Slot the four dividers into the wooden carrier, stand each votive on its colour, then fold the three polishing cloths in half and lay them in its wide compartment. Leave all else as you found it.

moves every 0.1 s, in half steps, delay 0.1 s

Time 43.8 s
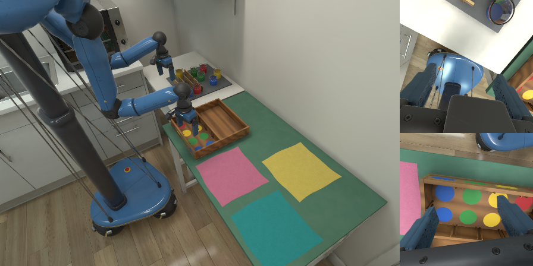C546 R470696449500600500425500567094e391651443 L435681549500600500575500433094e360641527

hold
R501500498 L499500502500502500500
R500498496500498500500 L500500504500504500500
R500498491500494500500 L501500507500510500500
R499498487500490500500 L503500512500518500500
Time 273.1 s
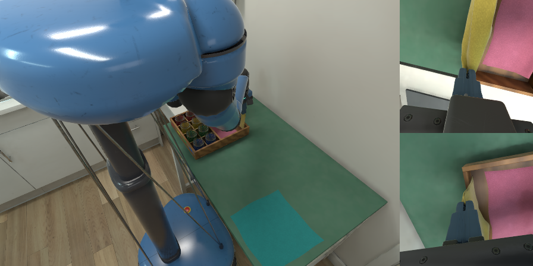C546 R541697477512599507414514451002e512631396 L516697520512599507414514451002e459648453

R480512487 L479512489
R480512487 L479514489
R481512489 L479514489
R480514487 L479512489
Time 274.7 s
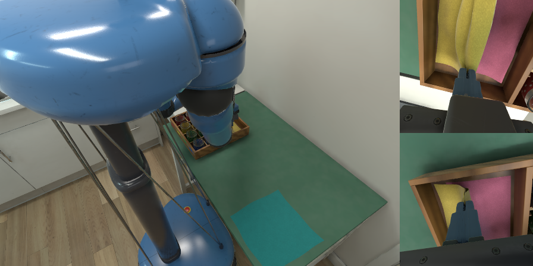C546 R523710467511599507414513451002e504639385 L499710510511599507414513451002e447651440

R483520490498500504500 L484518493498500504500
R483520490498500504500 L484518493498500504500
R484520491498500504500 L484520491498500504500
R485520489498500504500 L483520490498500504500
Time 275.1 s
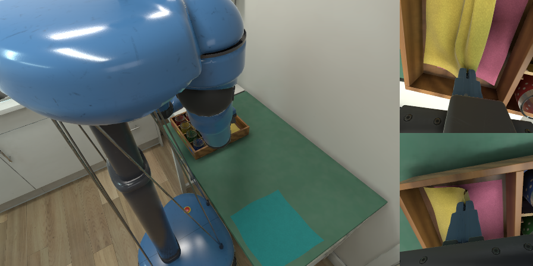C546 R520713465509599505414511451002e503640384 L496713508509599505414511451002e446651438

R483518488498500504500 L483518490498500504500
R483516490498500504500 L481516489498500504500
R481514489497500503500 L481516489498500504500
R480514487496500505500 L481514489498500505500
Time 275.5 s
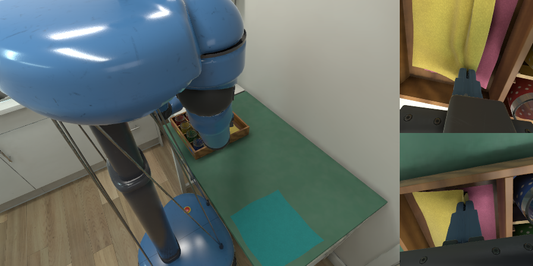C546 R516718463506600504413507450002e503641384 L491718505506600504413507451002e445651436

R480512487498500505500 L479512489498500505500
R481510489498500504500 L479510489498500504500
R486506492498500504500 L484506493498500504500
R490504493 L491504496
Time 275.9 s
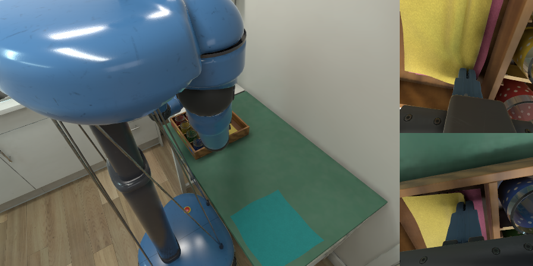C546 R511721461503600502413504450002e502641383 L487721503503600502413504451002e444651434

R495504496 L496502498
hold
hold
hold
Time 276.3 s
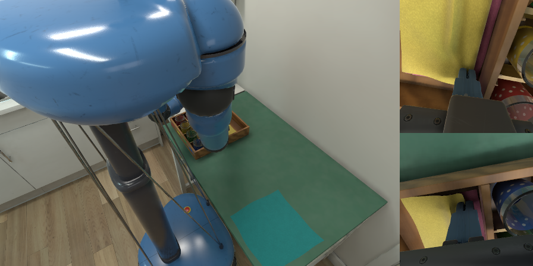C546 R510722460502600502413502450002e501641382 L486722502502600501413502451002e443651434

R502498501498500499512 L501500503500500500511
R504500502 L503500503
R505500502 L503500503
L504500502
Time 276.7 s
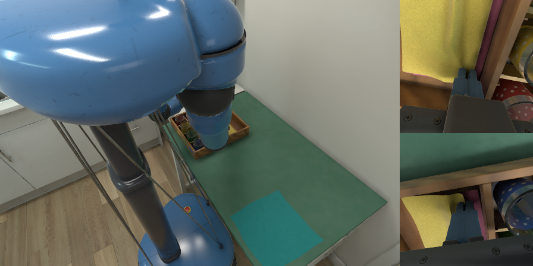C546 R511722460502600501413502450002e501641383 L486722503502600501413502451012e444651434

hold
R500500500
hold
hold
R500494500 L500494500
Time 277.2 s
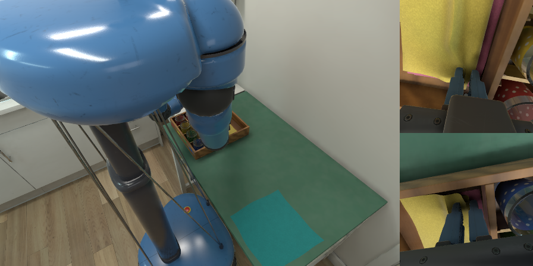C546 R511722460502600501413502450014e502641383 L487722503502600501413502451013e444651435

R500488500 L500488500
R500484500 L500484500
R500484500 L500484500
R501484498 L500484500
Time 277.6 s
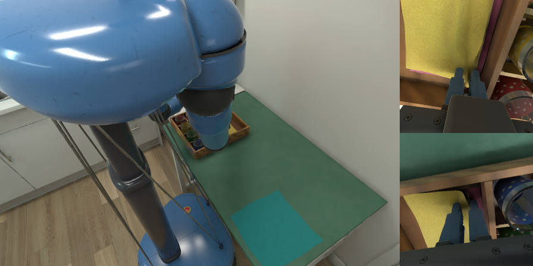C546 R511719460502600501413502450014e502641383 L487719503502600501413502451013e444651435

R500484500 L500484500
R500484500 L500484500
R500484500 L500484500
R500482500 L500482500
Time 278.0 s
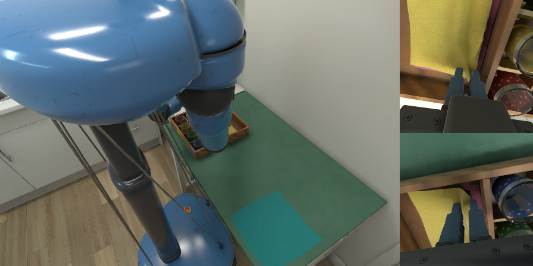C546 R511716460502600501413502450014e502642382 L487716503502600501413503451013e444651434

R500478500 L500478500
R502470501499500502500 L502470501499500502500
R504462502 L504464502
R503460503 L504460502
